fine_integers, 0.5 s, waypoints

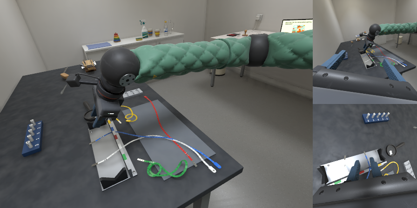R 911 13 140, 57 14 -81, 73 -53 42, 30. L 627 267 269, 71 -70 -7, -67 -64 -37, 110. Base. Camera 516 231 426, 51 -68 -52, -83 -56 -8
91065,1339,13962,24573,14176,8860,2954,62749,26663,26913,17760,-11569,19341,11000,0,0,0

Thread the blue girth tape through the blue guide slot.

done
